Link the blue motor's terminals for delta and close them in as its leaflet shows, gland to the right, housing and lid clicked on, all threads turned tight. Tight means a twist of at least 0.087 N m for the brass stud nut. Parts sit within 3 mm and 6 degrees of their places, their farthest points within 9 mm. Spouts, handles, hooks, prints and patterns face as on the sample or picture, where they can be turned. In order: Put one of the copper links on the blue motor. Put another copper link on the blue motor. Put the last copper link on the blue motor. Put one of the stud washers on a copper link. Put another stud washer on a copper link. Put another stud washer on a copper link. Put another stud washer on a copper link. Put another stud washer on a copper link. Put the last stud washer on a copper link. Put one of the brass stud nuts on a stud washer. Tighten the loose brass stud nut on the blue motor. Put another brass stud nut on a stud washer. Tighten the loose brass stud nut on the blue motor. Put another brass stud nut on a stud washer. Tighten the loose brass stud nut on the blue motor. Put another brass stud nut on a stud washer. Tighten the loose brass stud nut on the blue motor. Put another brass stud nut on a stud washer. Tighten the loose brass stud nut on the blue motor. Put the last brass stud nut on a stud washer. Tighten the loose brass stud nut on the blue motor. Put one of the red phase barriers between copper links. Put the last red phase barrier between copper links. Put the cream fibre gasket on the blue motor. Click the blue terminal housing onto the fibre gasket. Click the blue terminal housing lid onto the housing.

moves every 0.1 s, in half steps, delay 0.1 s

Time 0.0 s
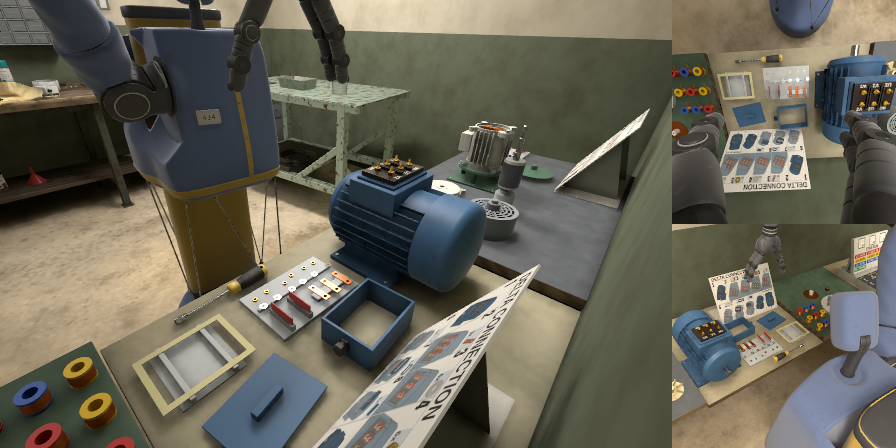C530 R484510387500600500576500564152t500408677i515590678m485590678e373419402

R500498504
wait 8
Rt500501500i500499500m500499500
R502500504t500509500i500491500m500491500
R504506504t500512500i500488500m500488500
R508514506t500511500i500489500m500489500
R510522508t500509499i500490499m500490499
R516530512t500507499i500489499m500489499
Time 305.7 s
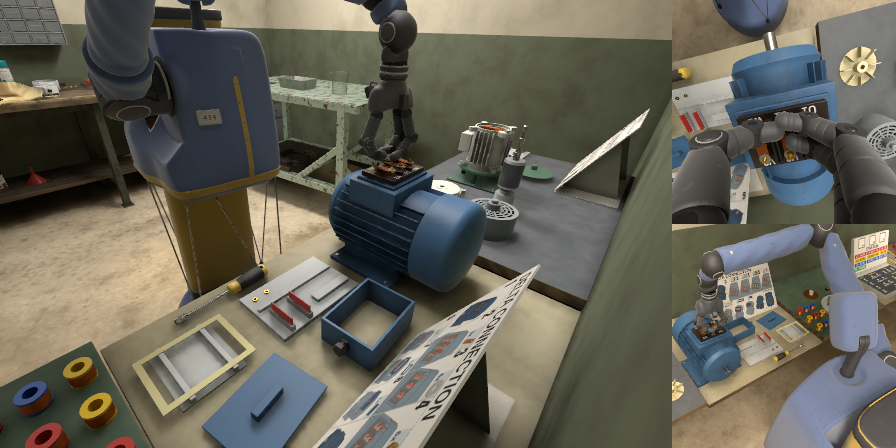C530 R532561440501600500586500552000t500489660i515499657m485513662e434452396

hold
R502500504500514500500
R502500506500526500500e506506498
R502500504500520500500
hold
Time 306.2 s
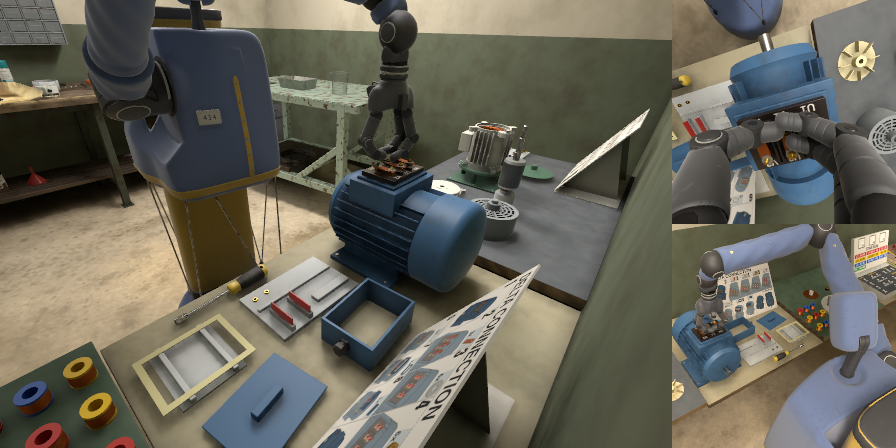C530 R532561440501600500590499543000t500489660i515499657m485513662e434452396

hold
Rt500518489i500492495m500479487
Rt500506496i500497498m500492496
Rt500499500i500501500m500501500
Rt500498500i500502500m500502500
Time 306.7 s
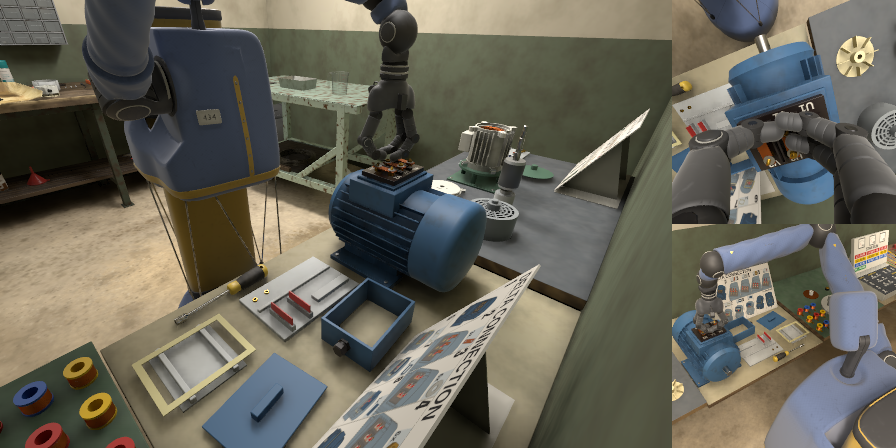C530 R533561440501600500591499541000t500488660i515499657m485513662e434452396

R500498504t500496500i500504500m500504500
Rt500494500i500511501m500506500
Rt500496499i500512502m500502499
Ri500511502m500500498
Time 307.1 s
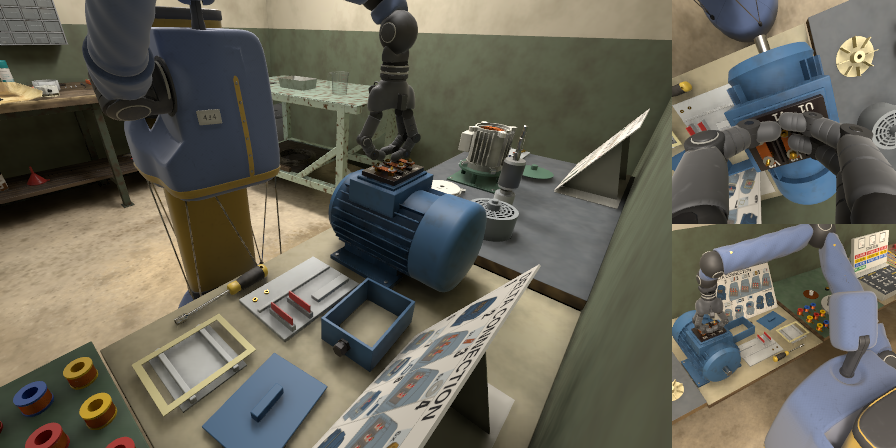C530 R533561440501600500592499540005t500484660i515506657m485517662e434452396

Rt500500499i500506502m500498498
hold
Ri500502501
Rm500499500
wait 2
R500492502e500492508
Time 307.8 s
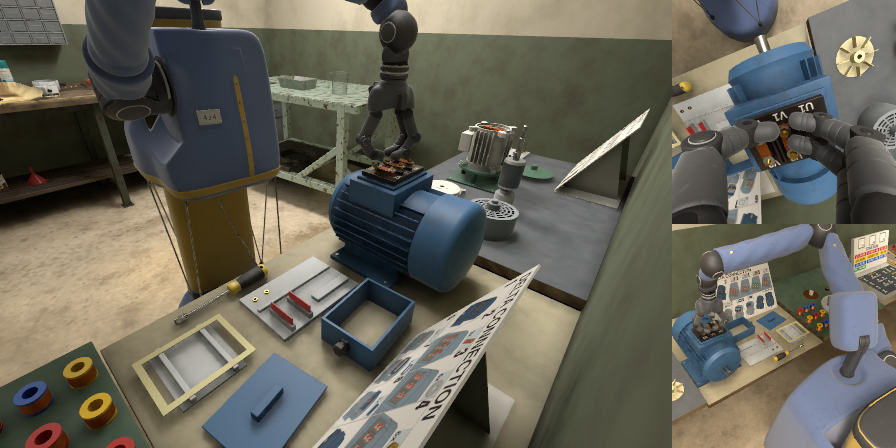C530 R533561440501600500592499540010t500483659i515515660m485515660e434452396

R498482502e492478516
R488476496e478466516
R474476484t500497500i500504500m500503500e468472502
R456482469e452484479
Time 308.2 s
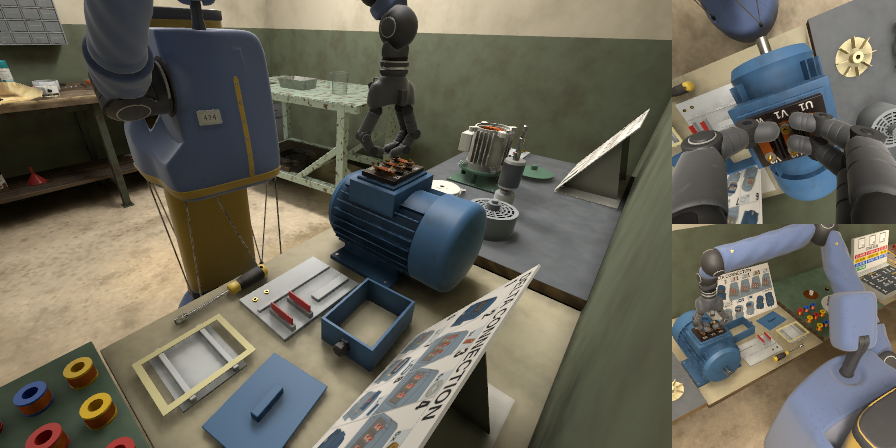C530 R532559440501600500592500540009t500483659i515515660m485515660e432447398

R437492455500498500500m500503500
R423502445500494500500
R413508439500492502500e419502447
R411514437500490502500e417504449
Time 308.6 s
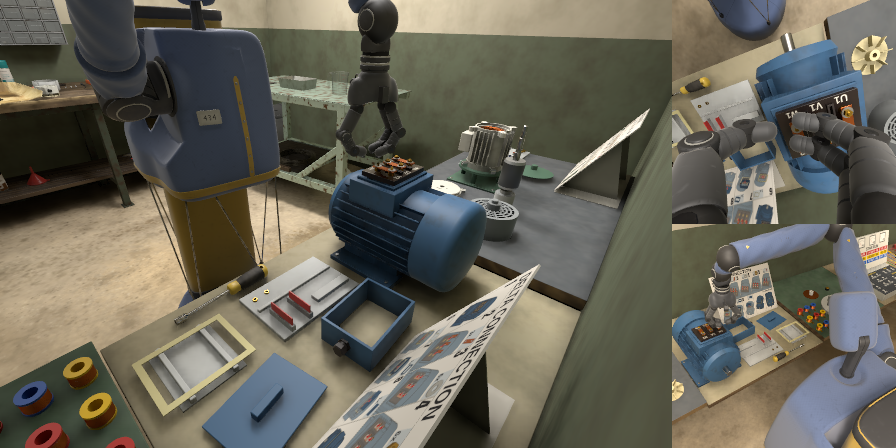C530 R519557431501600500591499542016t500480659i515519660m485518660e418445391

R411518439500490502500e415510449
R411528439500492502500e417516451
R415532441498492500500e419520455
R417538441498490500500e423524455
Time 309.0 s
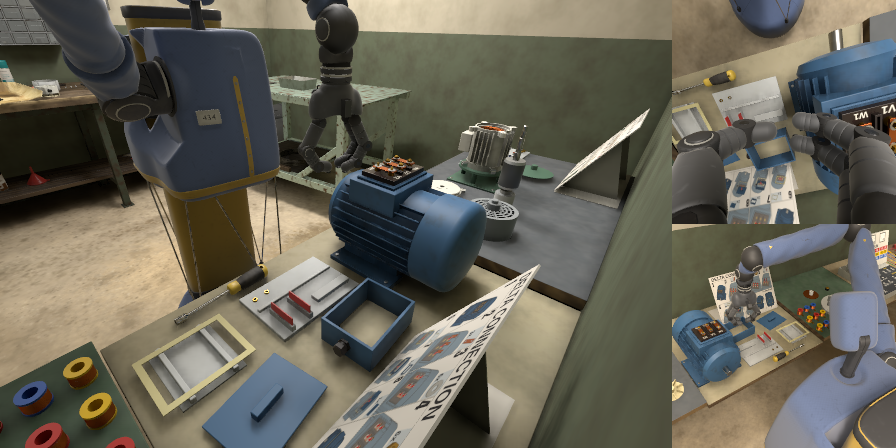C530 R500562417501600500588499548016t500480659i515519660m485518660e399446380

R419542443500490502500e425528457
R419550445500492502500e429534459
R423558447498492502500e433538461
R429564449498492502500e439542461
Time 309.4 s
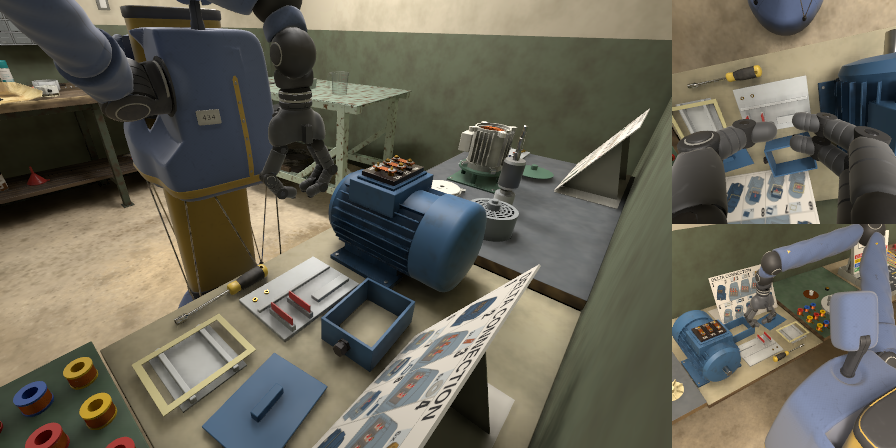C530 R482571404501600500584499554016t500480659i515519660m485518660e381452371

R433572453500492502500e445548463
R439580459500490500500e453552463
R447588465498490500500e465556465
R456594471498492500500e480560466
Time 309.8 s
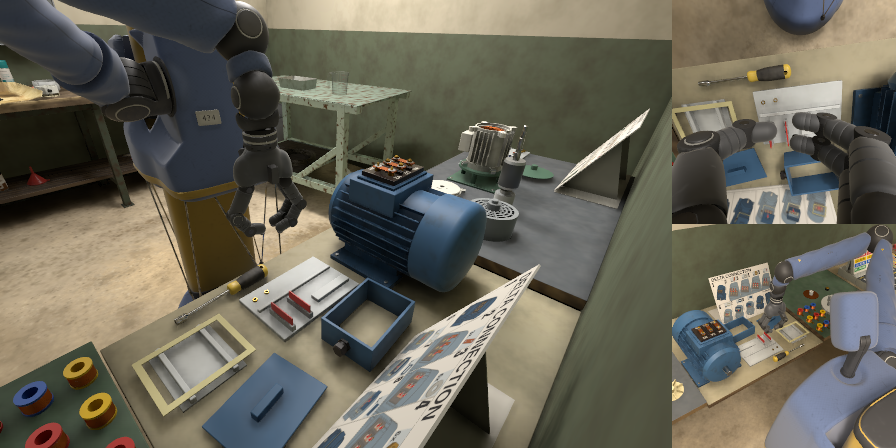C530 R467587393501600500580499560016t500480659i515519660m485518660e369462363

R466598479498492500500e490562468
R476592484498492500500e500558470
R486578492e502570468
R492562498500498500500e500576468
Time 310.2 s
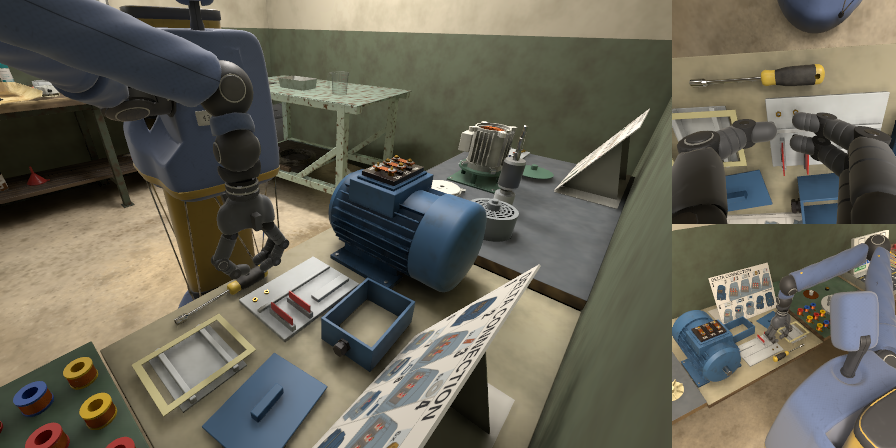C530 R460608387501600500576499565016t500480659i515519660m485518660e367474357

R496550500e500562476
R500532500e502538486
R500518502498500500500e502520492
hold
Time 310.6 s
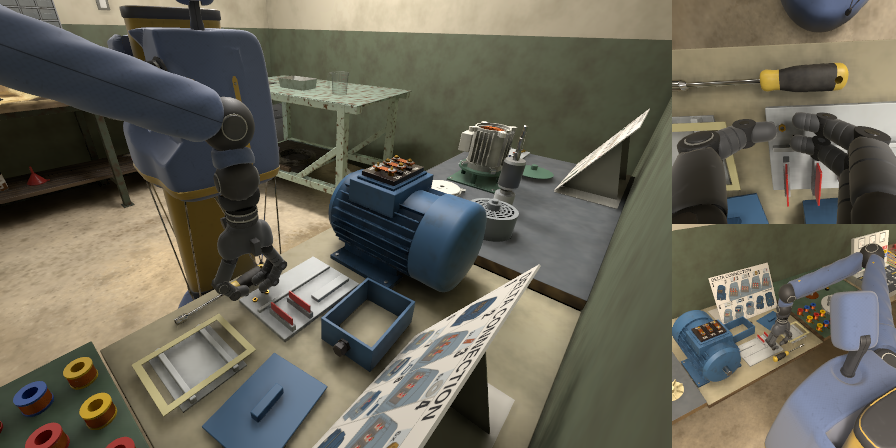C530 R458621386501600500576499565016t500480659i515519660m485518660e368486351

R500500504
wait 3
R500496502
hold
R502494502
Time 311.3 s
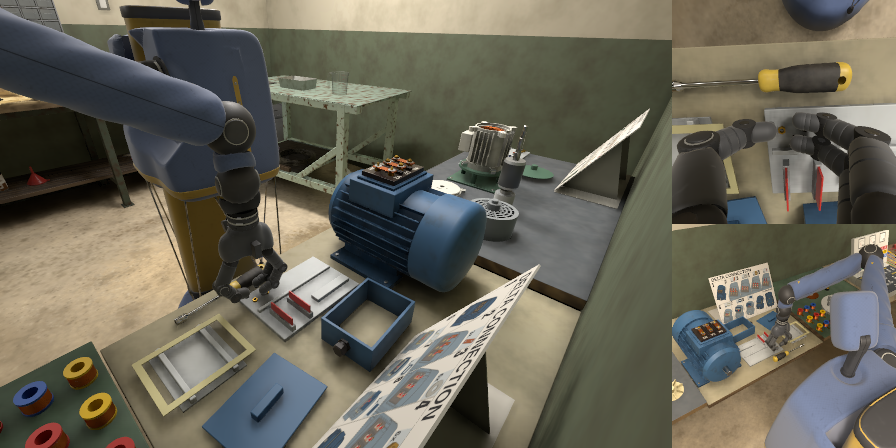C530 R458621386501600500576500565016t500480659i515519660m485518660e368486351

hold
hold
hold
R498504500
R498508498500502500500
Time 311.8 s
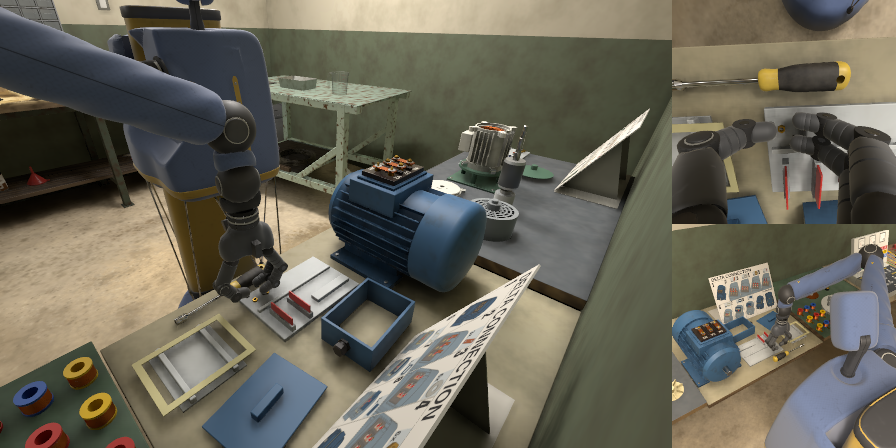C530 R459621386501600500576500565016t500480659i515519660m485518660e369486351

R498510498
R500510500
R500510502
R500508502
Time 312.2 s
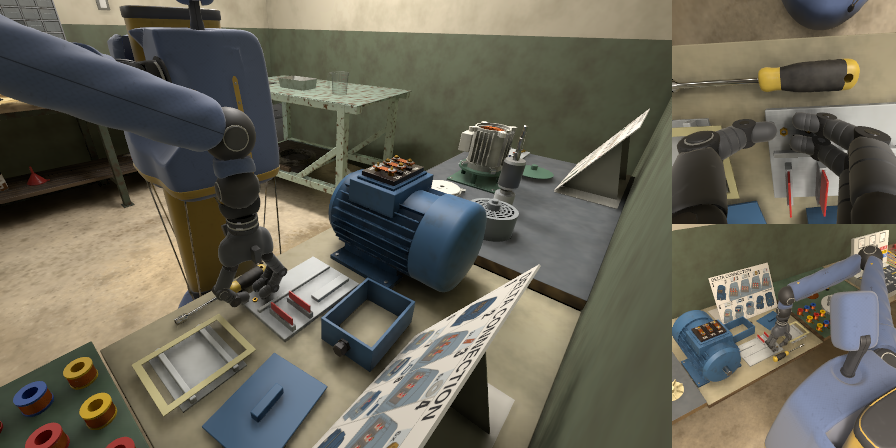C530 R458624385501600500576500565016t500480659i515519660m485518660e368488351

R500504502
R500502504
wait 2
R500500502t500505500i500496500m500496500
Rt500506500m500495500
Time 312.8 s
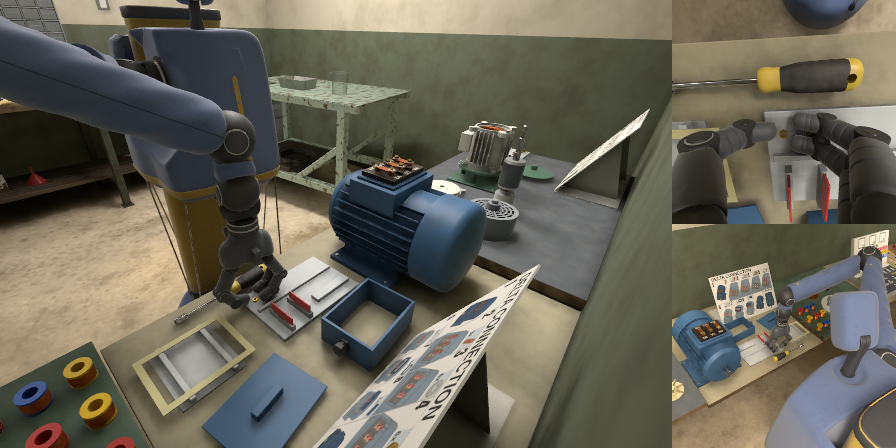C530 R458625386501600500576500565016t500480658i515519660m485518660e369489350

Ri500495500
Rt500504500i500496500m500495500
R500498502i500496500m500496500
Rt500503501i500496501m500496501
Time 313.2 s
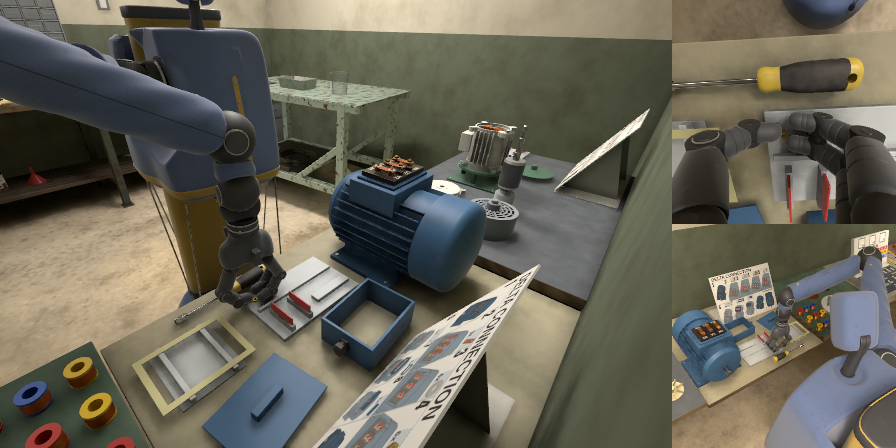C530 R458625385501600500576500565005t500486658i515514660m485513660e369489350

Rt500498500i500496500m500501500
Ri500495500
Rt500501499i500500499m500498499
Rt500504499i500499499m500496499
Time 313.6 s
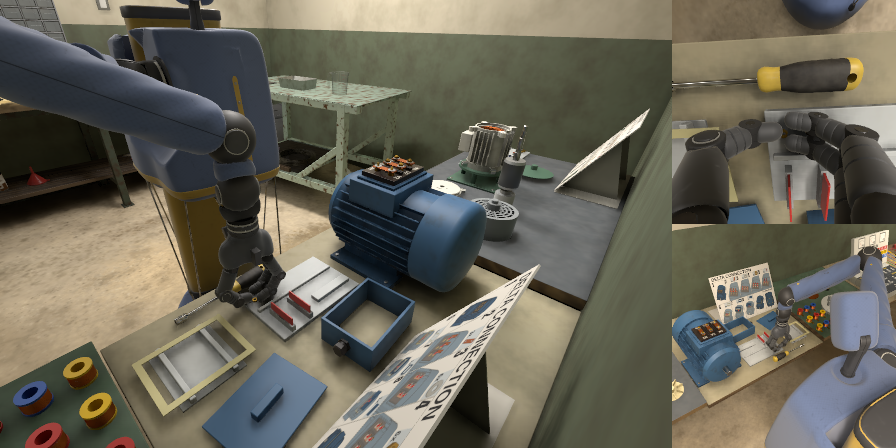C530 R458625385501600500576500565002t500486658i515508660m485512660e369489350

Rt500504499
hold
hold
R500492504
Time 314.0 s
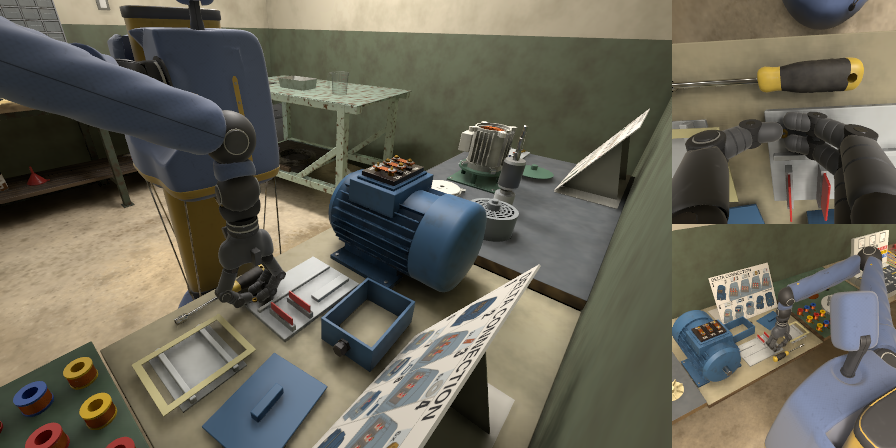C530 R458625385501600500576500565001t500487659i515508659m485512660e369489351

R500484504
R500470502
R500456502500498500500
R502440504500482500500
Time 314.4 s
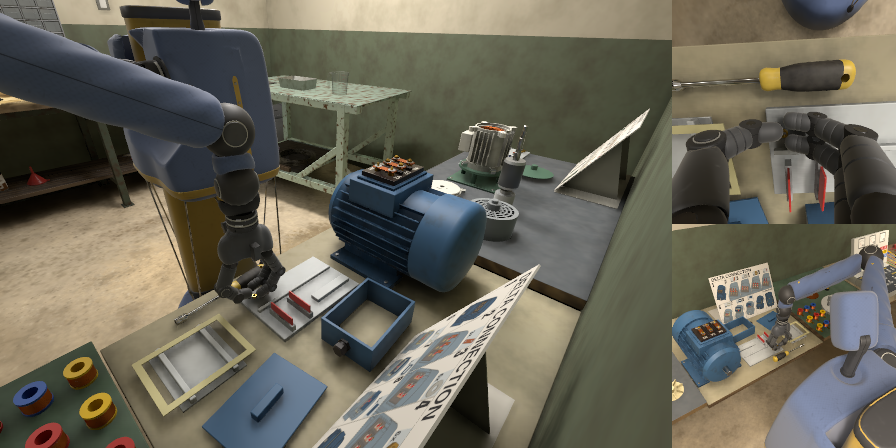C530 R458621385501600500576500565001t500487659i515508659m485512661e368488351

R504428504500462500500e482454516
R506414504500440500500e486442524
R510402506500422502500e486438526
R514398510500414502500e488438528
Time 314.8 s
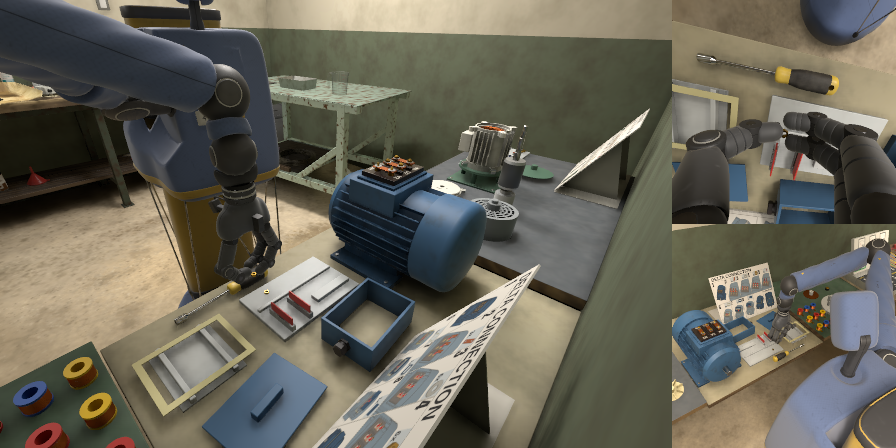C530 R459605386501600500550500586001t500487659i515508659m485512661e364478355

R516400512500414500500e492438532
R520400512500412500500e497438534
R524402514500412500500e503440536
R528404518500412502500e509442536
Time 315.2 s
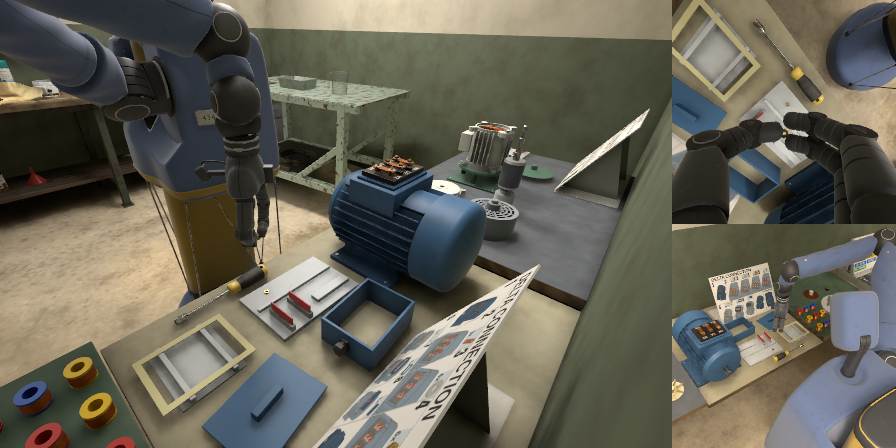C530 R463583388501600500487500599001t500487659i515508659m485512661e362463362

R532406520500414502500e513442538
R538408521500414500500e517442540
R542410523500412500500e521444542
R546414527500414500500e529446544
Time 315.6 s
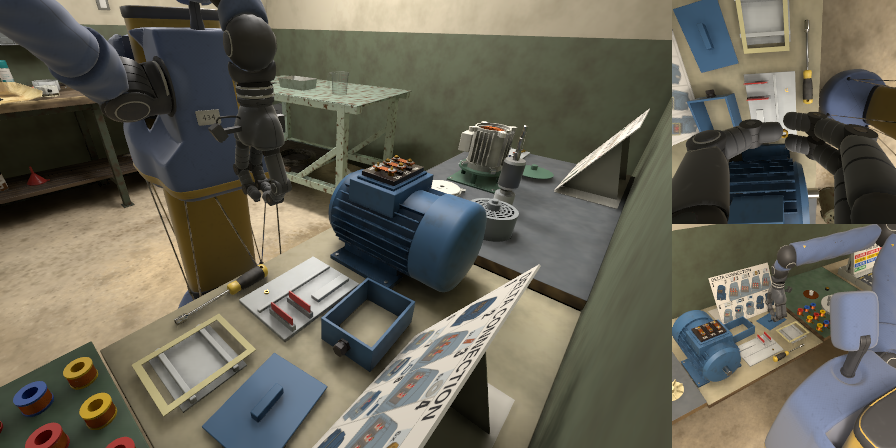C530 R470564392501600500430501572001t500487659i515508659m485512661e365450371

R552416529500412500500e535446547
R556420533500412500500e541448549
R561428535500414500500e545452551
R567434537500414500500m500495497e551456553
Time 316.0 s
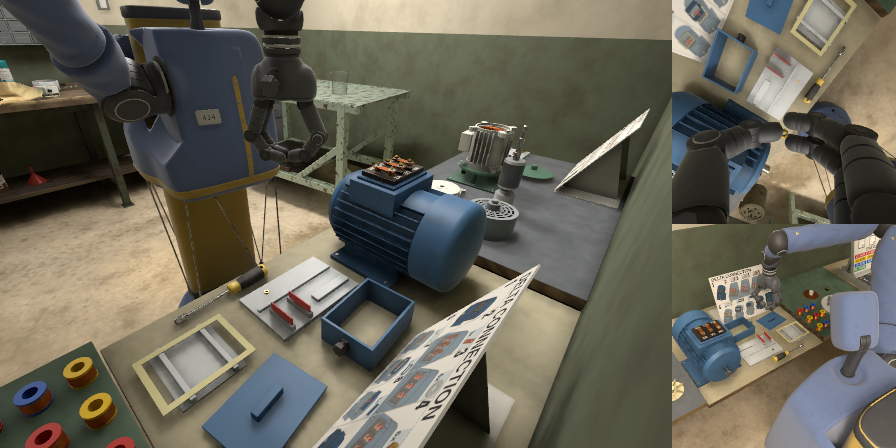C530 R483545399500600500400500507001t500487659i515508659m485512661e375435385

R571440539500412498500e555458557
R577446543500412498500
R579454545500412498500
R583466547500414500500
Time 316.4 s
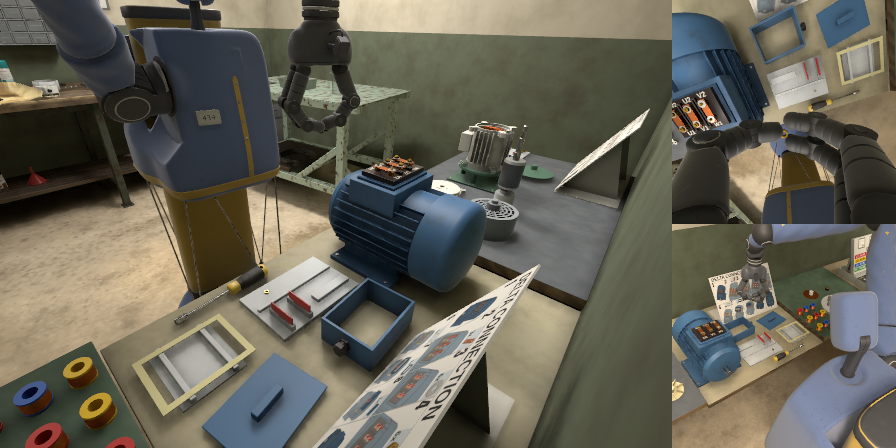C530 R499533407500600500417500444001t500487659i515508659m485512660e389426398

R585478547500414500500e575476563
R587492547500412498500e577482561
R585506547500414498500e575492555
R581524545500414498500e577502547
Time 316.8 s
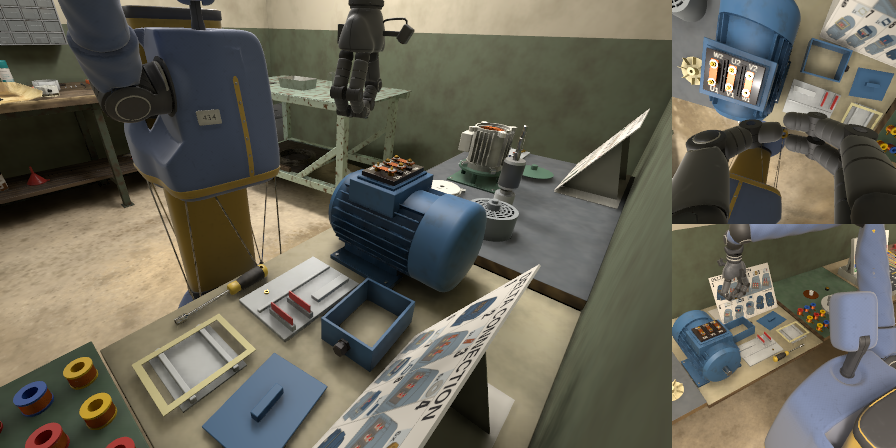C530 R515531416500600500460500408001t500487659i515508659m485512660e402421409

R577540543500412498500e577508541
R569558537500412498500e570514531
R552572529500418498500e562520521
R536576521500432498500e548524509
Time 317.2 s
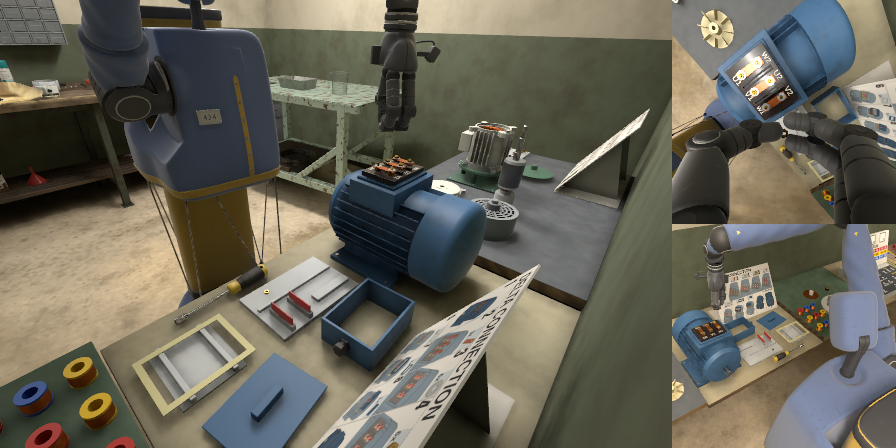C530 R532544424499600499530500405001t500487659i515508659m485512660e422423422

R520568514500450496500e536524497
R508556506500474496500e524522486
R502544504502492498500
R500530504
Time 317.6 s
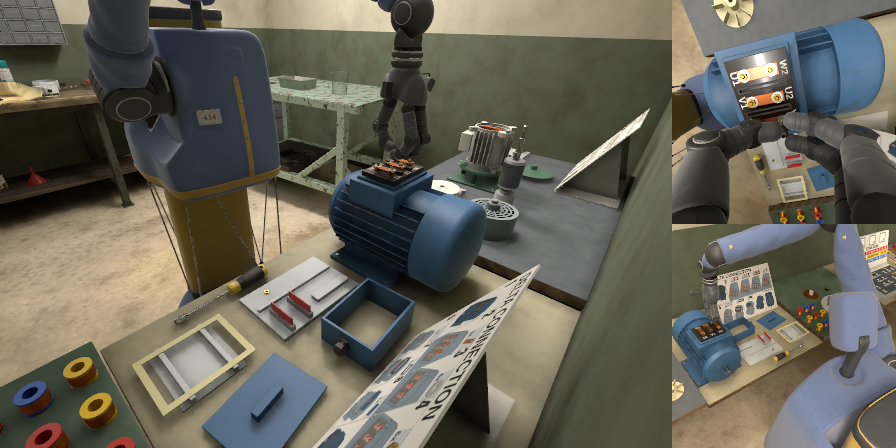C530 R535556426500600500552500414001t500487659i515508659m485512660e428427421

R500518504
R500506502
hold
hold
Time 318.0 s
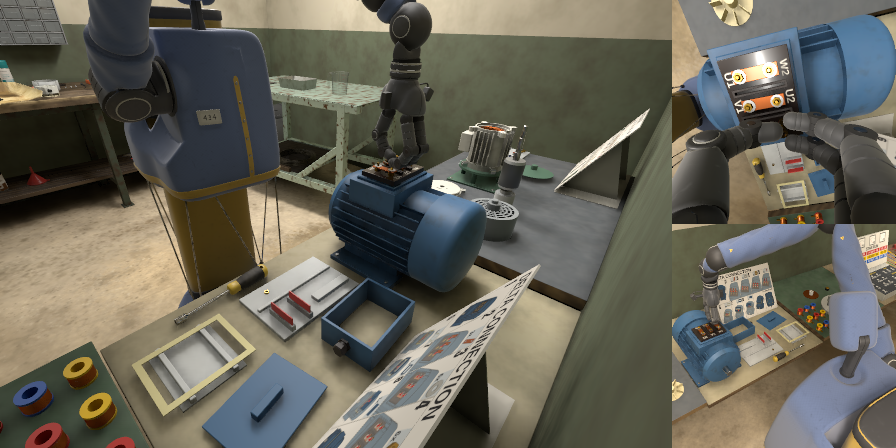C530 R535559426501600500551500414001t500487659i515508659m485512660e428428419

hold
hold
hold
R500500504
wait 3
R502500506
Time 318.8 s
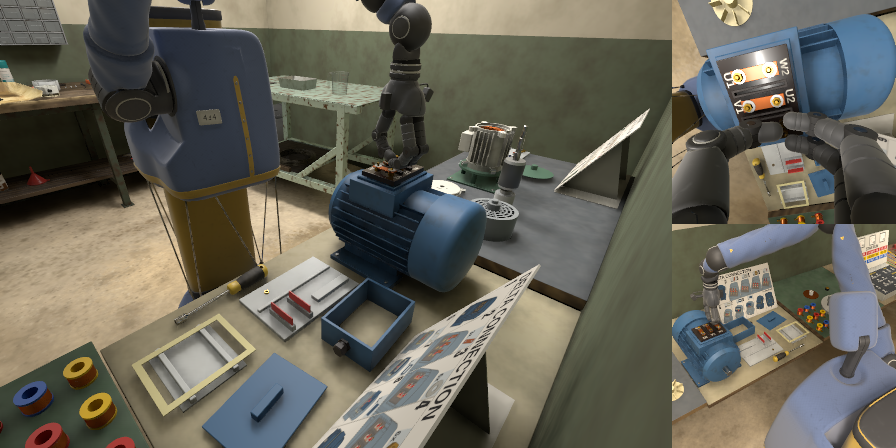C530 R535559426501600500551500414001t500487659i515508659m485512660e428428419

R502504506
R502506506
R500504504
hold
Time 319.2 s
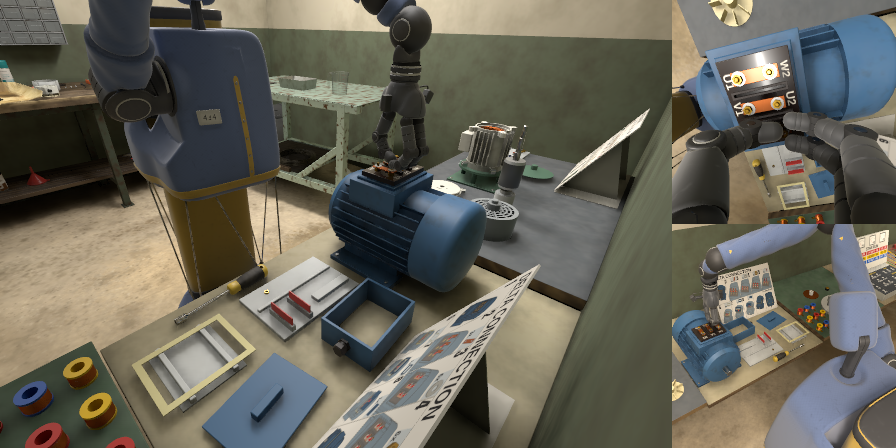C530 R536561426501600500551500414001t500487659i515508659m485512660e429429419

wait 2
R500498502
R500498502498498500500
R500500502
hold
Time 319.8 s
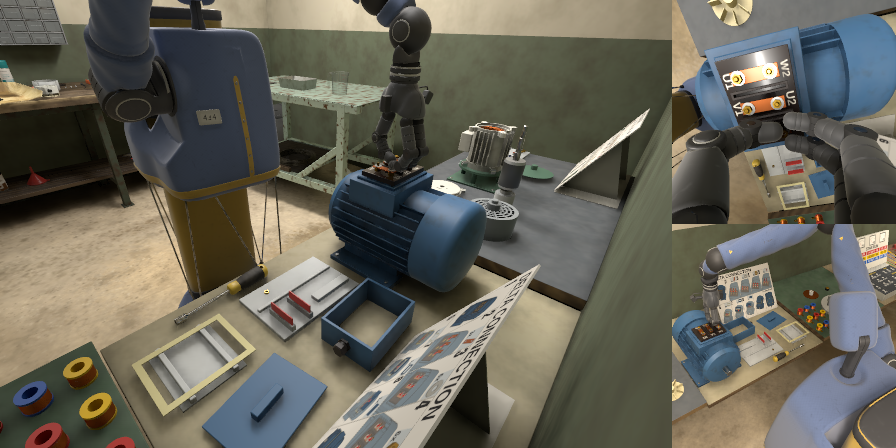C530 R536561426501600500552499415001t500487659i515508659m485512660e429429419

R500500504
R500502504
hold
R500500502
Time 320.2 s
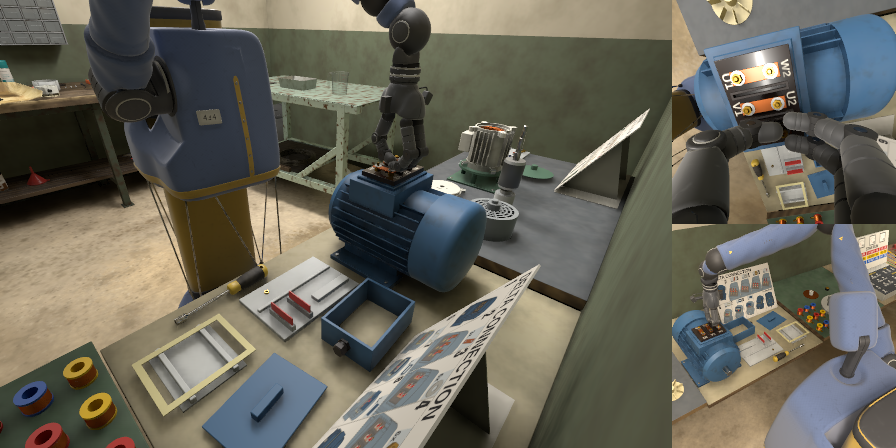C530 R536561426501600499552499415001t500487659i515508659m485512660e430429419

hold
hold
R502500502500524500500t500504498i500498499m500493496
R502500500500550500500t500505498
R502498498500576500500
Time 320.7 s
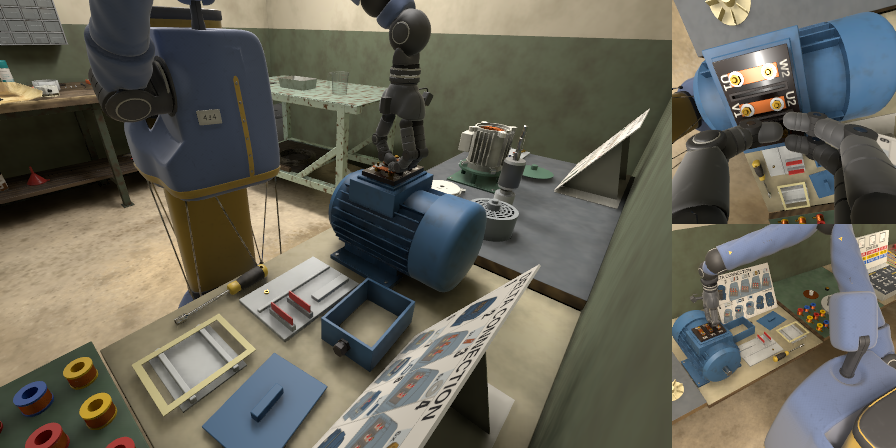C530 R536561426501600499542499409000t500487659i515508659m485512660e430431417

R500498496500596500500
R500500496500604500500m500492496
R498500496500606500500i500499500
R496500496500608500500e505536460
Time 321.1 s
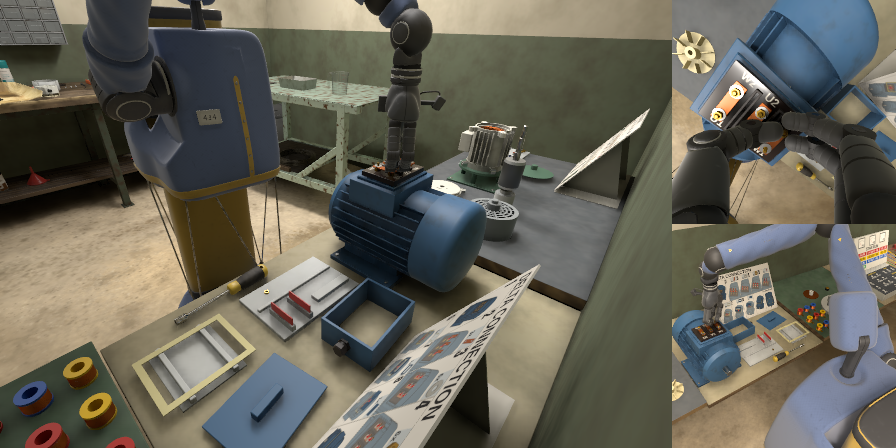C530 R536561425501600500483500401000t500487659i515507658m485512660e430436409

R496500498500606502500
R494500498498604502500
R494500500498602500500
R494500502498602500500
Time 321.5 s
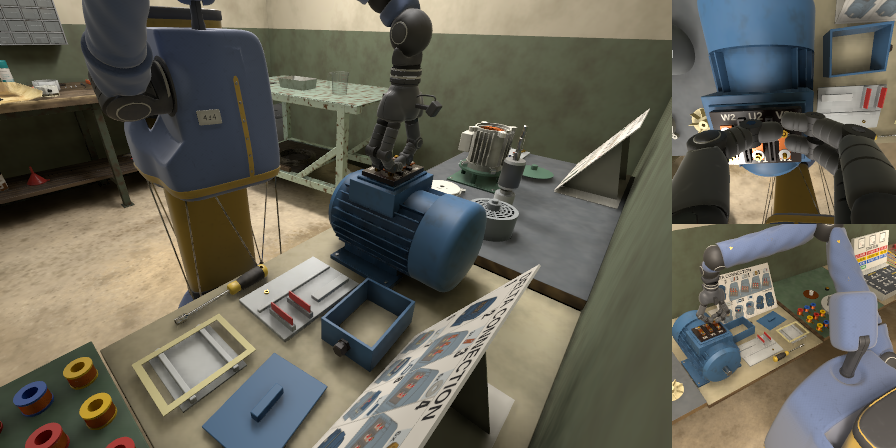C530 R535561424500600500413500450000t500487659i515506658m485512661e430445399

R492500502500602500500e504534468
R494502504500602500500e504532472
R494500504500600500500
R494500506500600502500
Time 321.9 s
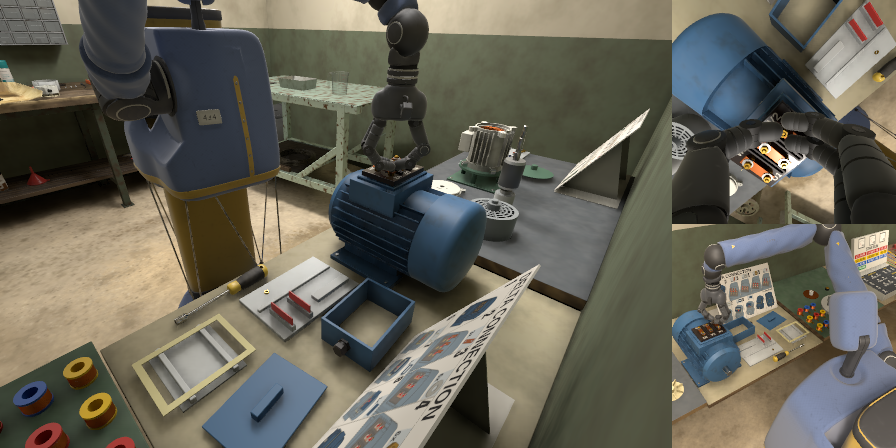C530 R534561423501600500401501514000t500487659i515506658m485512660e429450394

R494500508500598502500
R494500508500598500500e508530480
R496500508498596500500e508526484
R496502510500596502500e510528486
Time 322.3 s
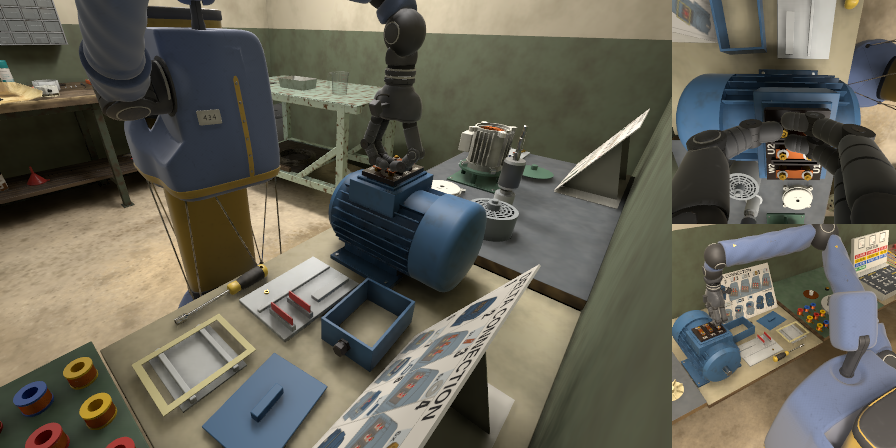C530 R533561424501600500437501578000t500487659i515506658m485512661e430456388

R498502510500596502500
R498500510500596500500
R500500510500596500500e510528488
R502500508500594500500e506498506
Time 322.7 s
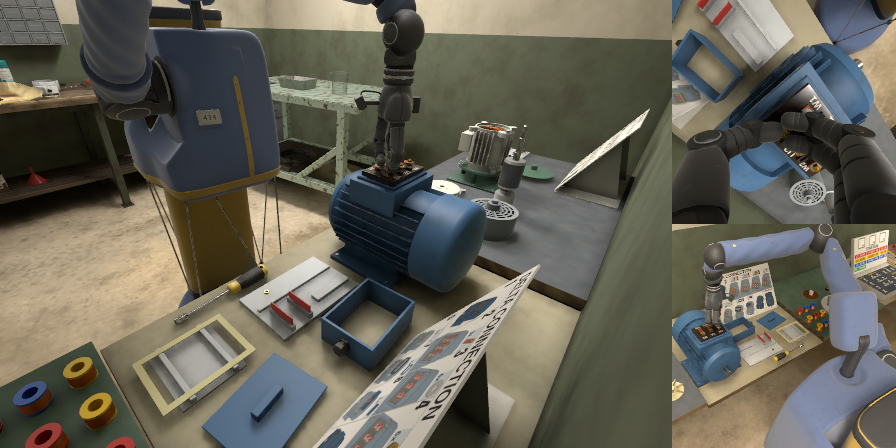C530 R532561425501600500503500600000t500488659i515506658m485511660e431462385

R504500508500590500500e506494508
R504500508498588500500e510510500
R504500506500588500500e510514498
R504500506500592500500e506496508
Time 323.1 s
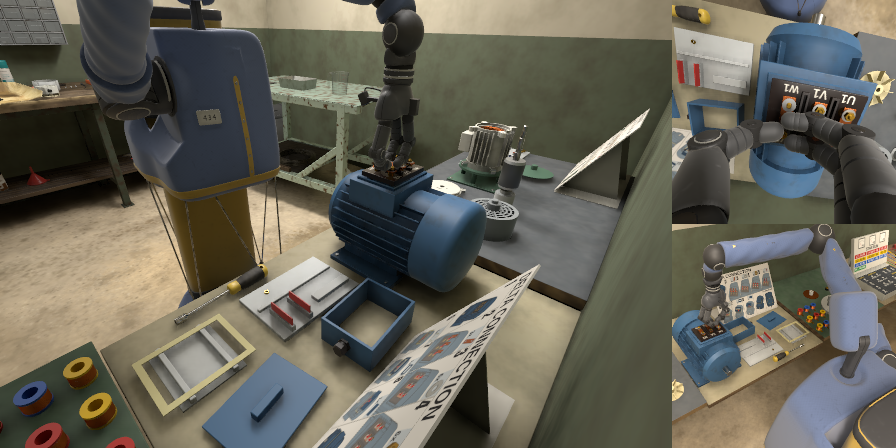C530 R533562427501600499571500570000t500488659i515506658m485512660e433463386

R506500506500596500500e506500504
R506498504500598500500
R506498504500594500500e508502504
R504500502500590500500e504490510
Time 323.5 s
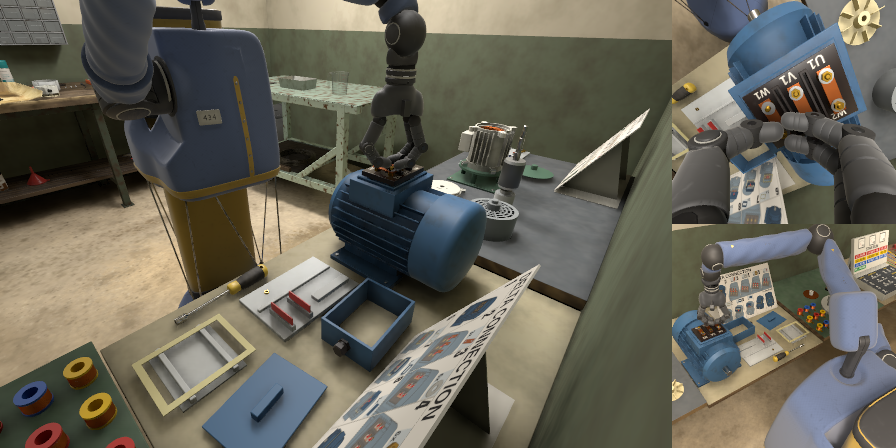C530 R534562427501600500600499507000t500488659i515506658m485512660e434463386

R504500502498582500500e504490510
R504498502500568500500e500480516
R502498502500548500500t500502499m500496499e496470520
R500496502500526500500t500500499m500499500e496474518
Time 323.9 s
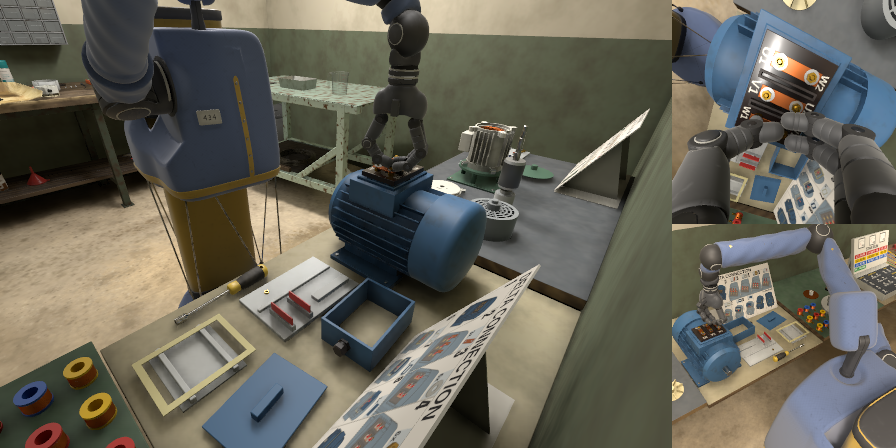C530 R535562427500600500590500457000t500488659i515506658m485512660e434460389

R498496502500498500500t500498500i500502500m500501500e494470520
R496494504500470500500t500497500i500503500m500503500e492468522
R496492504500440500500t500496500i500505500m500505500
R494494504500414500500i500506501m500503500e490472520
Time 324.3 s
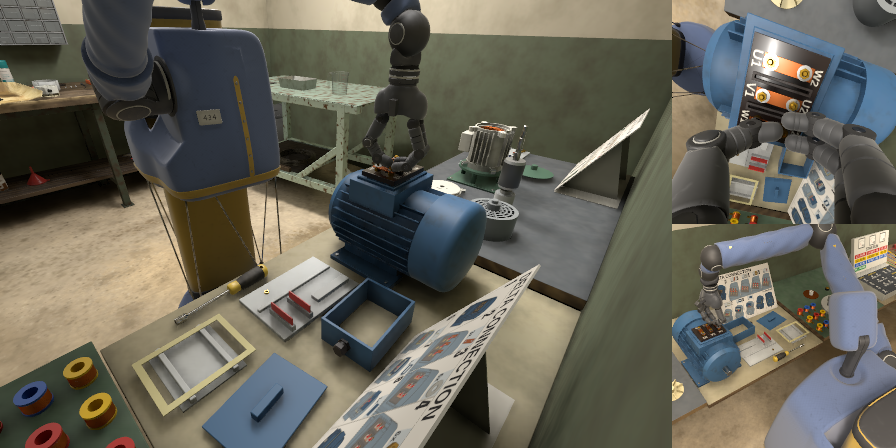C530 R535561427500600500589500455001t500487659i515507658m485513660e432453393

R494496504500404498500i500506501m500501500
R494496504500406500500
R494496500500410500500i500503501
R496496500500406500500
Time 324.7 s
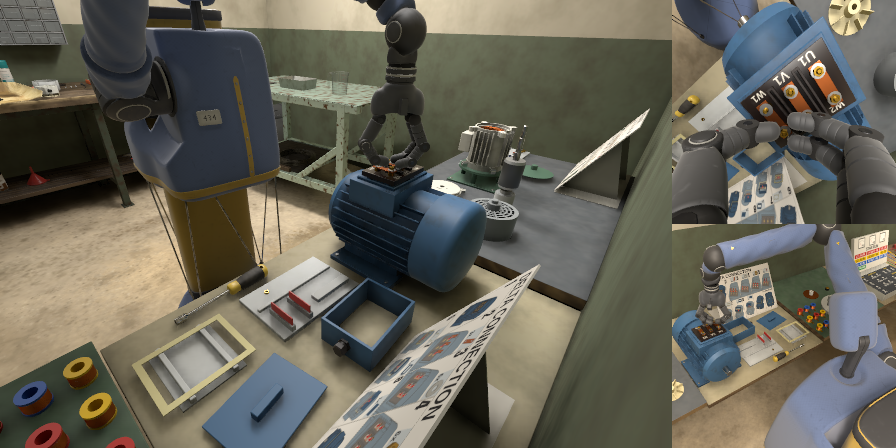C530 R534561427500600500598500520008t500484659i515513659m485516660e430447398

R494498498500400500500
R494498498500396500500
R496498498500396500500e494470528
R498496496500396500500
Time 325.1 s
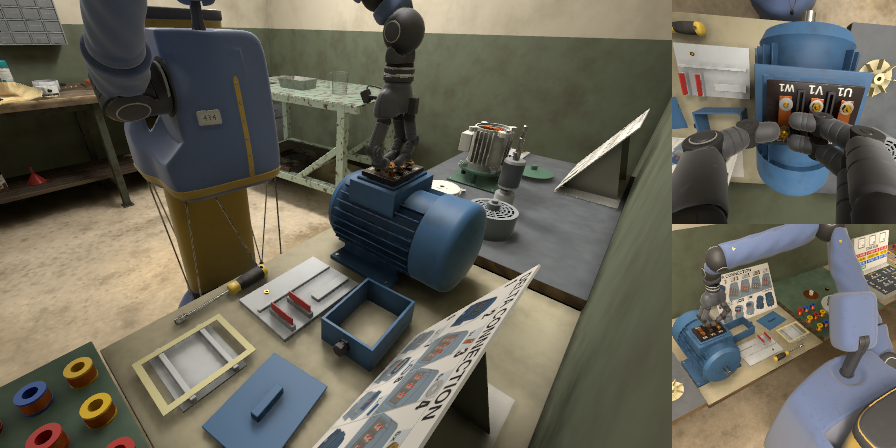C530 R532561426500600500552500586009t500484659i515515660m485515660e428439403

R498496498500398500500e497470534
R500498496500396500500
R502498494500396500500e501472538
R502498496500396500500
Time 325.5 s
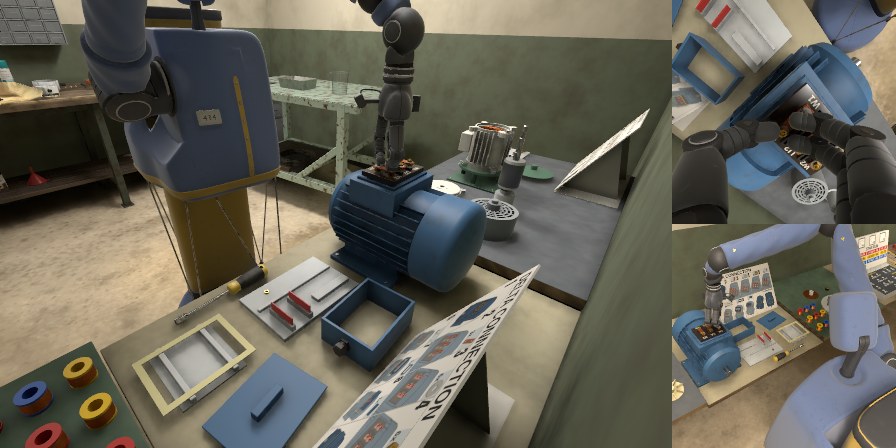C530 R532561425500600500487500599009t500484659i515515660m485515660e427434409

R504496498500396500500
R504496498500396500500e505476544
R506496496500396498500
R506498500500394498500e509478548
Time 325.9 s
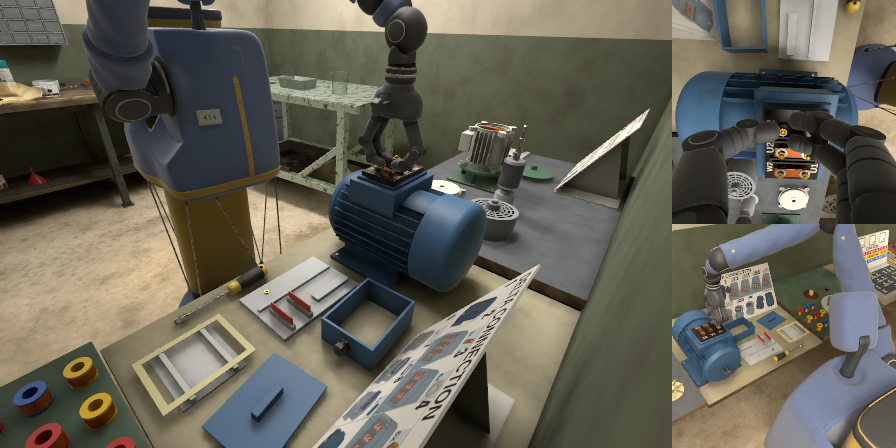C530 R533561424500600500416500554009t500484659i515515660m485515660e427427421

R506498500500392500500
R508498502500390500500
R508496504500392500500e515484552
R506496506500392498500e515482558
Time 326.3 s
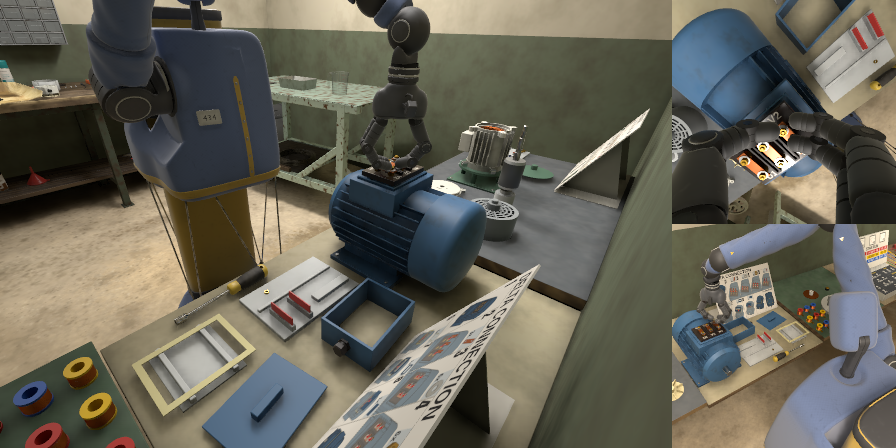C530 R535561423500600500403500477009t500484659i515515660m485515660e430422433

R506498508500390498500
R504498508500394500500
R504500508500396500500
R504498508500402500500
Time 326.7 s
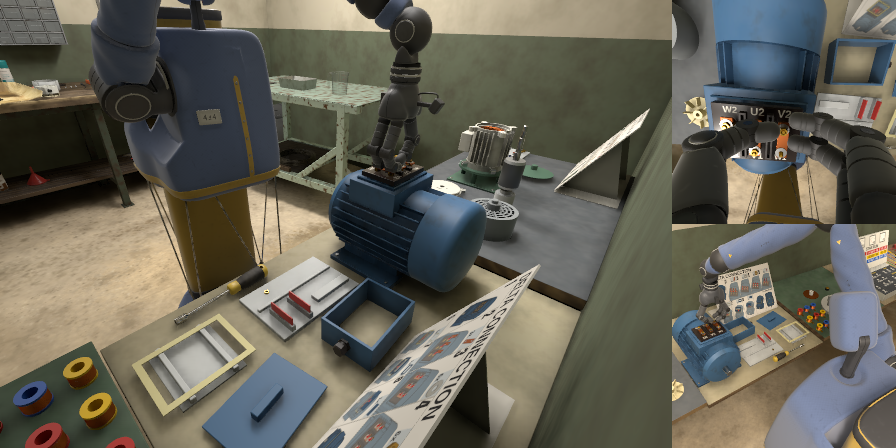C530 R535561424500600499441500419009t500484659i515515660m485515660e432419443

R502500506500422500500e508504508
R500502506500444500500t500505500i500496501m500495500e502510476
Re499510466
Rt500505500i500495500m500494500
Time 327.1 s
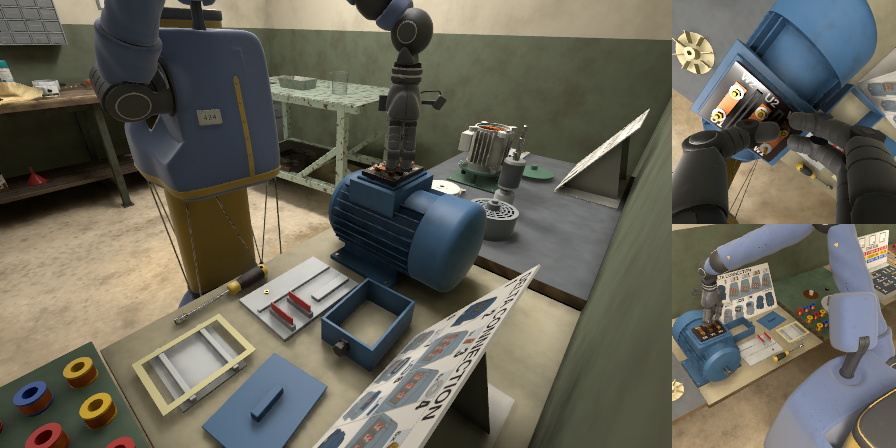C530 R536561425500600499496499400008t500484659i515514660m485515660e433419446

Rt500499500i500494500m500494500
R500498502500502500500t500501498i500499499m500499499
Rt500503497i500499498m500497497
Rt500506496i500498497m500496496
